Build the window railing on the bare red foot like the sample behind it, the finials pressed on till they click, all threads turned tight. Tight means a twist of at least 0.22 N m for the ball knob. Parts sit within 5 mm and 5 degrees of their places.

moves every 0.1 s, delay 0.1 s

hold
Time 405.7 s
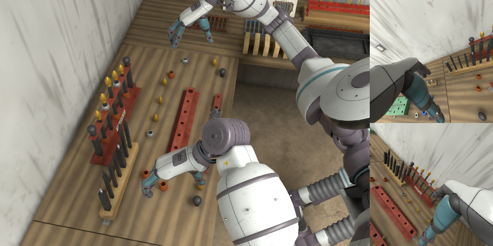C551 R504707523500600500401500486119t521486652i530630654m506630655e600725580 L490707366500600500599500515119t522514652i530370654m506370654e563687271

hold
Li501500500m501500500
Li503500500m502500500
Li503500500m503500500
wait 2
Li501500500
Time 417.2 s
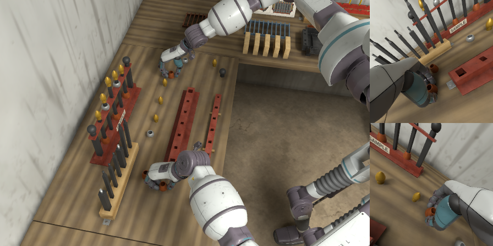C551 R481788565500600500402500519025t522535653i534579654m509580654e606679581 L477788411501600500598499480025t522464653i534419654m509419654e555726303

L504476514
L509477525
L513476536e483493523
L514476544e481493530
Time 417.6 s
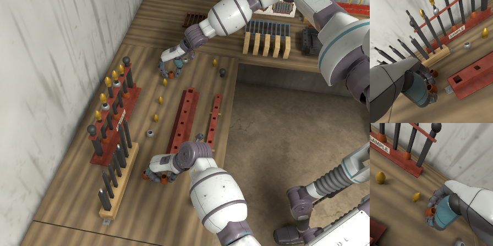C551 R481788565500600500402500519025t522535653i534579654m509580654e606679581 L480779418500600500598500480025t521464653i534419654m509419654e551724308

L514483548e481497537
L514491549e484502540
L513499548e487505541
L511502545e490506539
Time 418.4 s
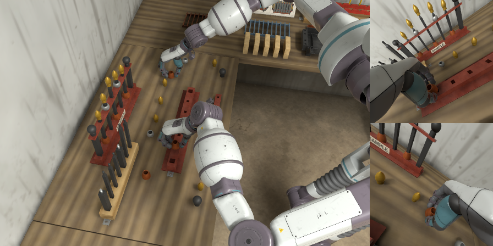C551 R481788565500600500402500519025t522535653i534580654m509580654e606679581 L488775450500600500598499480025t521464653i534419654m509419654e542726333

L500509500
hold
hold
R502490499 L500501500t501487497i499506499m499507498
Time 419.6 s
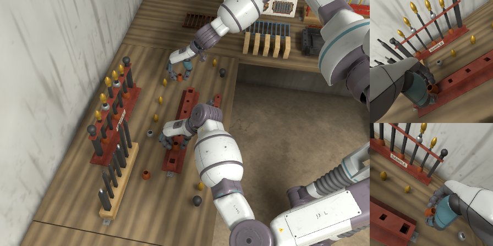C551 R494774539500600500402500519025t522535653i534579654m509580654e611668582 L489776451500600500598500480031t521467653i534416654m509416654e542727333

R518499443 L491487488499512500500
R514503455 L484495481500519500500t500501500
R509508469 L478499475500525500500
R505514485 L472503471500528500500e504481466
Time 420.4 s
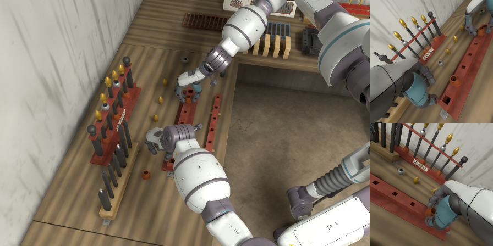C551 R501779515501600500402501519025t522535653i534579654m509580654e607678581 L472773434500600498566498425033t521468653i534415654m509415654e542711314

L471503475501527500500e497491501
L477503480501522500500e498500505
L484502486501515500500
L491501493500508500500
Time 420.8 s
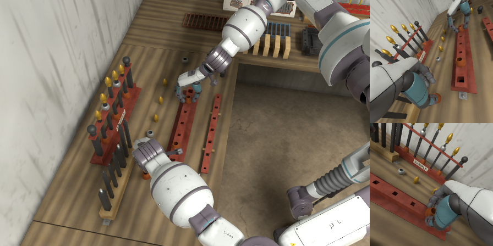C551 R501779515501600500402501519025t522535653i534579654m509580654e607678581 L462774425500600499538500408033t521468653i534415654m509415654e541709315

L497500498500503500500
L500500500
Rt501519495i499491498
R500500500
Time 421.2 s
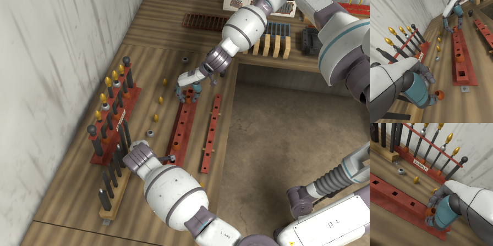C551 R501779515501600499402501519025t522535653i534579654m509580654e607678581 L460774423500600500531500405033t521468653i534415654m509415654e541710316

hold
Rt500510498i499495499m499495498 L500504500
Rt500501500i499500500m500499500 L500513499
Rt500499500i500501500m500501500 L501521499499500499500
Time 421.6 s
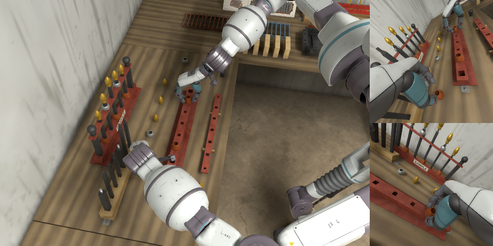C551 R501779515501600499402501519025t521534653i534579655m509580655e607678581 L460776423500600500531500405033t521468653i534415654m509415654e541711316

L500525499
Rt500500499i500501500m500501500 L500524500
Rt500499500i500501500m500501500 L500521500e502508503
Rt500497500i500504500m500503500 L500514500e501504502
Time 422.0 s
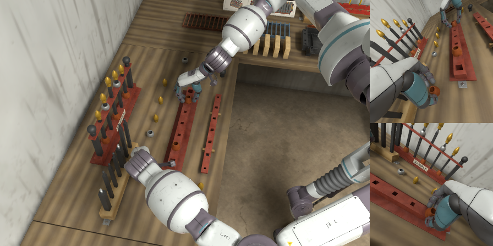C551 R501779515501600499402501519029t521532653i534581655m509582655e607678581 L460786423501600499531499405033t521468653i534415654m509415654e542716318

Rm500504500 Le501502501
Rt500499500m500502500
L500501501
R500501500t500501500
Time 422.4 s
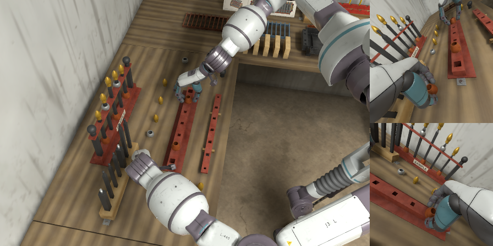C551 R502779515501600499402501519034t521530653i534585655m509585655e607678581 L460788423500600499531499405033t521469653i534415654m509415654e542716319

Li499500500
Ri499500500 L500501500t500499500m500501500
Lt500495500i500504500m500505500
hold
Lt500495500i500504500m500505500
Lt500499500i500504500m500499500
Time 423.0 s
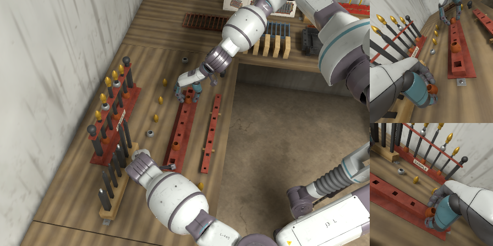C551 R502779515501600499402501519034t521531653i533585655m509585655e607678581 L460788423500600499531499405029t521467653i534418654m509418655e542716319

Lt501494499i499502500m500503499
Lt501486497i499505499m500506498
Lt502479494i499507497m499510496
hold
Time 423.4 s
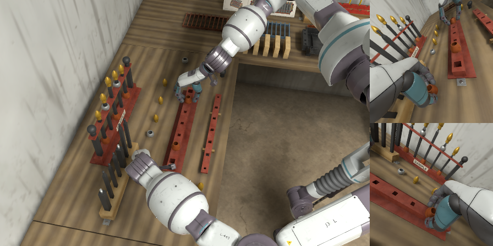C551 R502779515501600499402501519034t521531653i533585655m509585655e607678581 L460788423501600499531499405027t521466654i534419655m509419654e542716319

Li499509498m499510497
Lm500510497
hold
hold
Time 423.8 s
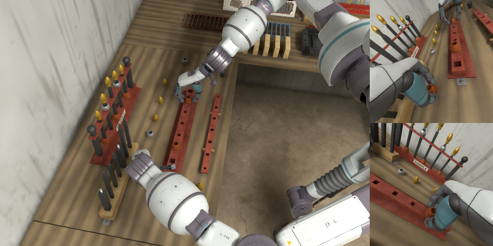C551 R502779515501600499402501519034t521531653i533585655m509585655e607678581 L460788423500600499531499405024t521465653i534420654m508420654e542716319

R500487500 L501491502500498500500
R502475501 L503481507500496500500
R509470504 L508474519500490500500
R519474508 L514475532500484500500
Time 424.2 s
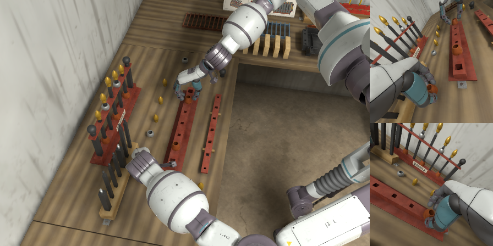C551 R502772515500600500402501519034t521531653i533585655m509585655e609671582 L460783425501600499536499407024t521465653i534420655m509420655e541713318

R527472512e525456501 L519477545500480500500e495499513
R531470514e530449499 L521479553500477500500e494506523
R528472512 L524483558500474501500
R522479509 L526486560500473501500
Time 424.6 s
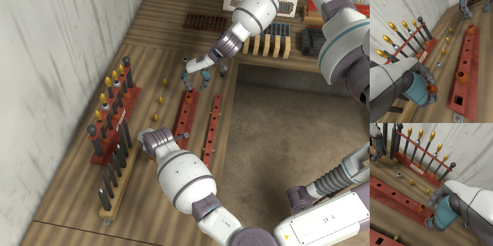C551 R512762519500600500402500519034t521531653i533585655m509585655e618657582 L467775441501600499559498419024t521465653i534420655m509420655e539713323

R512489506 L532494559500472501500
L536500557500472501500
L539504553500473501500e499517553
L540505548500475500500e498508554
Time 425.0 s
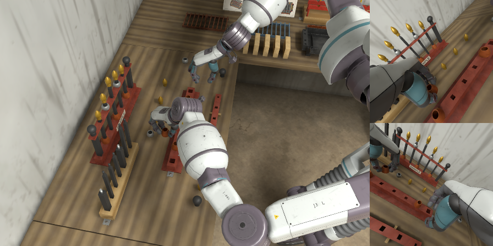C551 R518756522500600500402501519034t521531653i533585655m509585655e624646581 L482772468501600500588499453024t521465653i534420655m509420655e537720347

L534507537499479500500e499504546
R501499499 L525510526499484500500e502507536
L513514513499491500500e504509521
L505516504e504508509
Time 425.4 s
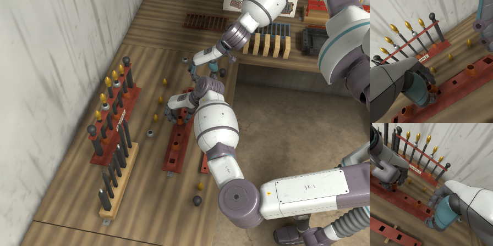C551 R518756522501600499402501519034t521531653i533585655m509585655e624646581 L494775483500600500598500479024t521465653i534420655m509420655e537723363

L500512500e502505501
hold
L500501500500500500500
R500500501
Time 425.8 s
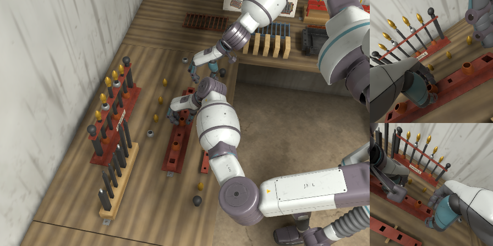C551 R518756522501600499402501519034t521531653i533585655m509585655e624646581 L495779483500600500598500480024t521465653i534420655m509420655e538724363

hold
Lt500481495i498509497
R503502505 Lt500490498i499505499m500506498
R510506515 Lt500499500i500501500m500501500
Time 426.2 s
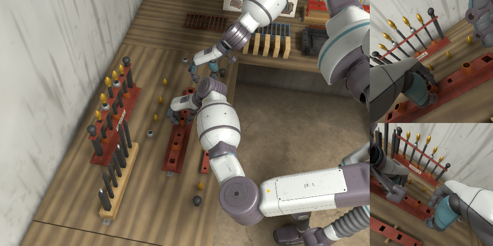C551 R518756522501600499402501519034t521531653i533585655m509585655e624646581 L495779483500600500598500480024t521465653i534420655m509420655e538724363

R518510526 Lt501500500i500499500m500499500
R525513536 Lt501500500i500499500
R529515541 Lt500500499i500498500m500499500
R531516544 L500500500t500501500m500499500
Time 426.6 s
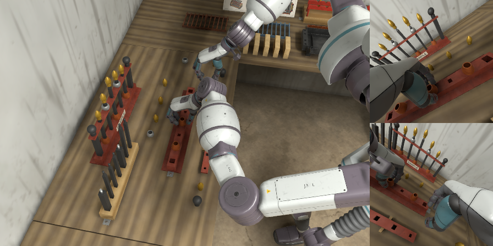C551 R526761534501600500402501519034t521531653i533585655m509585655e632636578 L495779483500600500598500480028t522467654i534419655m509418655e538724363

R530516543 L500495500t500503500i500497500m500497500
R528516541 L500484500m500497500
R524514535 L499478499499502502500t500501500
R519510526 L496482496496506506500
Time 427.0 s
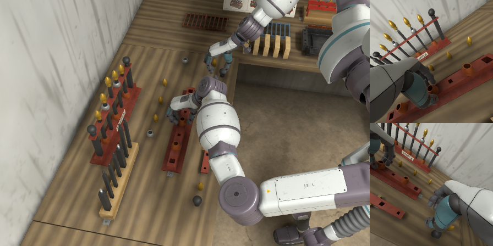C551 R539767552501600499402501519034t521531653i533585655m509585655e641632576 L495775483500600500598500480033t522469653i534416655m509415655e537722363

R512506516 L492488491493510510500e492480491
R505503507 L488492486490515514500e492479486
L484494483488518517500i499500500e497492481
L483497482488519519500e499496478
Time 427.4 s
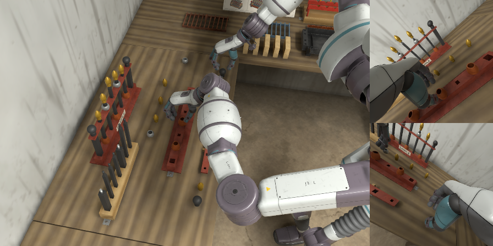C551 R543770558501600499402501519034t521531653i533585655m509585655e644631576 L490770478482598490592513462034t522469653i534416655m509415655e534716357

L481498482488520519500
L480497483487520520500
L479500483487520520500
L479501483487520519500e496479476
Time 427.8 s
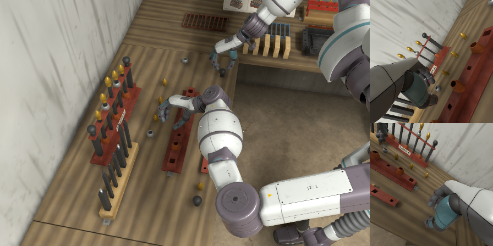C551 R543770558501600499402501519034t521531653i533585655m509585655e644631576 L481768471451585482571527434034t522469653i533415655m509415655e533710348

L478500482487520519500e497477476
L478500481488520519500e498479475
L479500481488520519500
L478501480487520519500
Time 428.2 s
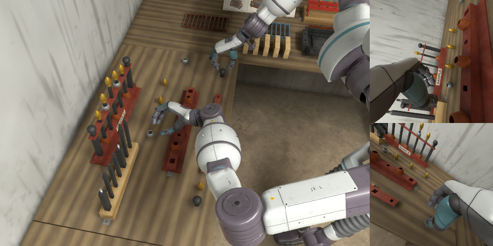C551 R543770558501600499402501519034t521531653i533585655m509585655e643631576 L470767463424564486540528413034t522469653i533416655m509415655e532701337

L477499480487520519500
L477501480487520519500e504489475
L477500480488520518500e505493476
L478500481489519517500e507499476
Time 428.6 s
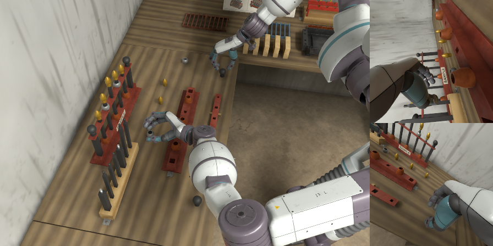C551 R543770558501600499402501519034t521531653i533585655m509585655e644631576 L460766456408538501505516401034t522469653i533416655m509415655e533697327

L481501483490516515500e507504479
L485501487492512512500e506505485
L490501492495508507500
L495499497498504503500
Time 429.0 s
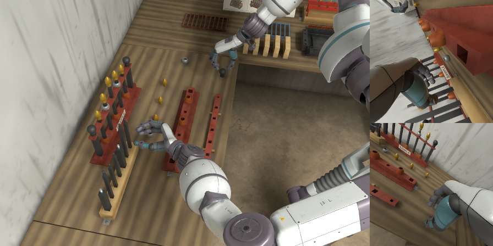C551 R543770557501600499402501519034t521531653i533585655m509585655e644631576 L453766450404520517482501402034t522469653i533416655m509415655e536698320

hold
hold
hold
L492500501
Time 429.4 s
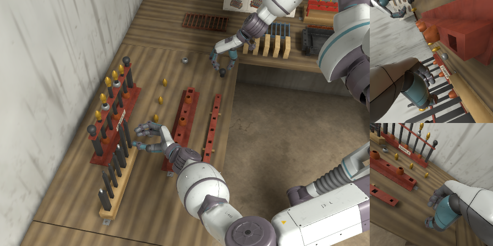C551 R543770558501600499402501519034t521531653i533585655m509585655e644631576 L452765450404519519480500402034t522469653i533416655m509415655e536699320

L484501503500499500500
L480501504
L483501504
R500500500 L489500502
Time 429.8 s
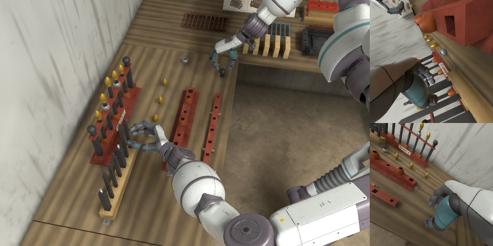C551 R543770558501600499402501519034t521531653i533585655m509585655e644631576 L445766451404519518481500402034t522469653i533416655m509415655e536701323

L497500500
hold
hold
hold
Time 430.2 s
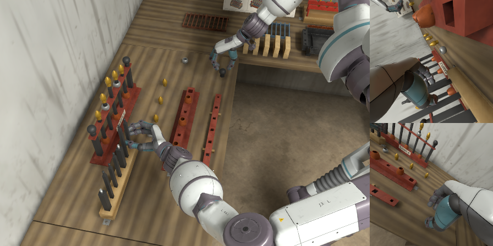C551 R543770557501600499402501519034t521531653i533585655m509585655e644631576 L444766451404519519481500402034t522469653i533416655m509415655e536702324

Lt500496500i500504500m500504500
Lt500495500i500506500m500506500
Lt500495500i500506500m500506500
Lt500496500i500506500m500506500
Lt500496500i500506500m500506500
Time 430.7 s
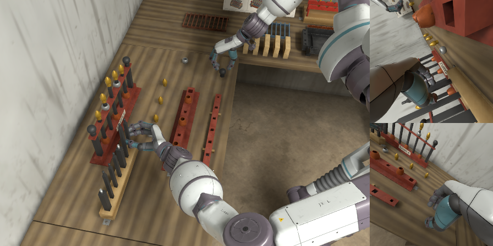C551 R543770558501600499402501519034t521531653i533585655m509585655e644631576 L444766451404519518481500402023t522464653i533421655m509421655e536701324

Lt500496500i500506500m500506500
Lt500496500i500506500m500506500
Lt500495500i500506500m500506500
Lt499495500i500506499m500506499
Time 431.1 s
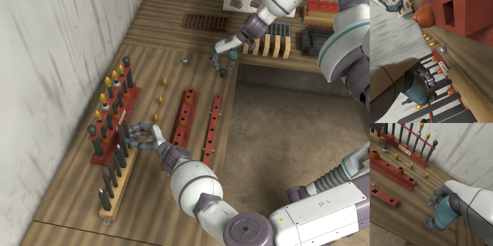C551 R543770558501600499402501519034t521531653i533585655m509585655e644631576 L444766451404519518481500402012t522460653i533428655m509427655e536701324

Lt499500500i500501499m500506499
Lt500493498i499504498m500503498
Lt501487496i499507498m500505497
Lt502481494i498509497m499506496
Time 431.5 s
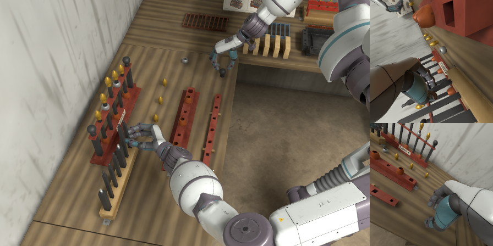C551 R543770558501600499402501519034t521531653i533585655m509585655e644631576 L444766451404519518481500402008t522460654i534430655m509431655e536702324

hold
Li498509497m499508497
hold
hold
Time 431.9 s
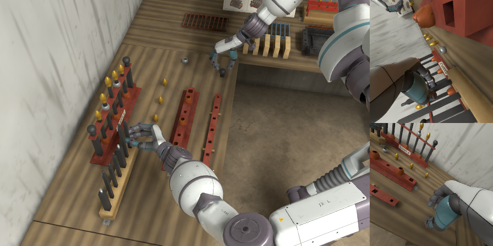C551 R543770558501600499402501519034t521531653i533585655m509585655e644631576 L444766451404519519481500402007t522458653i533431655m509431655e536702324

R495498506500492500500 L500486500e497485499
R490496512500483500500 L500474500e495473498
R487494517500477500500 L500470501e495471498
R486494518500475500500 L502478502e497478498
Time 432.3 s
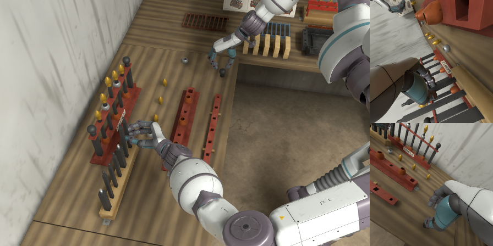C551 R541769560501600500400501507034t521531653i533585655m509585655e640628575 L444760451404519518481500402007t522458653i534431655m509431655e535696323

R484493520500474501500 L506482506e496480502
R483493521500472501500 L516488514e495482508
R485494520500473500500 L529495525499501500500e494485515
R488495516500479499500 L539497536e492486524
